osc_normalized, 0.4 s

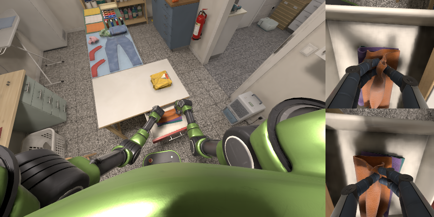R 520 -219 784, -8 2 -100, -93 -35 7, 0, tips 0 -9 144, 12 4 146, -12 4 145. L 494 -25 784, -7 -5 -100, 98 20 -7, 0, tips 0 10 145, 12 -7 147, -12 -7 147. Base. Head -9 63. Camera 96 -11 1743, 45 -7 -89, -15 -99 0

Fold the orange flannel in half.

[-0.098, -0.020, 0.005, -0.007, 0.056, 0.003, 1.00, 0.000, 0.000, 0.000, 0.000, 0.000, 0.000, 0.000, 0.000, 0.000, -0.112, -0.017, 0.005, -0.003, 0.051, 0.001, 1.00, 0.000, 0.000, 0.000, 0.000, 0.000, 0.000, 0.000, 0.000, 0.000, 0.000, 0.000, 0.000, 0.000, 0.000]
